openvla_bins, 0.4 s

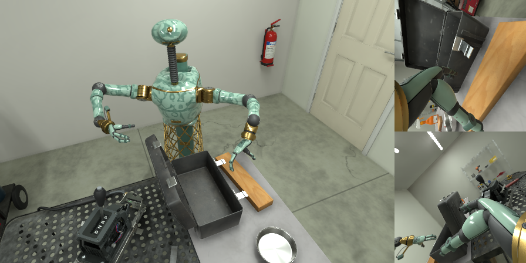R -301 2 1103, 100 2 -3, -3 58 -81, 81, tips 13 -10 103, 18 89 104, 3 90 105. L 205 147 1094, 28 93 23, 88 -35 32, 81, tips 13 21 98, 18 -100 98, 3 -100 99. Camera 905, -4 -78 -63

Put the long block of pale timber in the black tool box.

128 128 128 128 128 128 255 128 128 128 128 128 128 128 128 128 129 156 155 128 126 127 255 128 128 128 128 128 128 128 128 128
